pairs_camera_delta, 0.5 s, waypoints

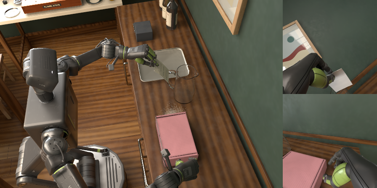R 185 281 1141, 0 -1 100, 99 -17 0, 17, tips 15 24 124, 15 69 125, 7 44 74, -10 41 66, -21 39 59. L 65 -136 1237, 78 47 41, -61 40 69, 0, tips 16 -40 124, 17 -51 125, 6 -44 66, -10 -41 59, -22 -40 54. Base. Camera 1243, -6 -60 -80

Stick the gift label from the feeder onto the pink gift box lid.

R: position x=+0 y=+0 z=+0 rotation rx=+0.1 ry=+0.0 rz=+0.0 grip=+1 thumb thumb_x=+0 thumb_y=+0 thumb_z=+0 index index_x=+1 index_y=+1 index_z=+0 middle middle_x=+0 middle_y=+0 middle_z=-1 ring ring_x=+0 ring_y=+0 ring_z=+0 little little_x=-1 little_y=-1 little_z=+0 | L: position x=+56 y=+195 z=-28 rotation rx=-6.4 ry=+2.3 rz=-12.8 thumb thumb_x=+0 thumb_y=-5 thumb_z=-1 index index_x=+1 index_y=+5 index_z=-2 middle middle_x=+0 middle_y=+0 middle_z=+0 ring ring_x=+0 ring_y=+0 ring_z=+0 little little_x=+1 little_y=+1 little_z=+1 | base forward=+0 left=+0 turn_left=+0.0
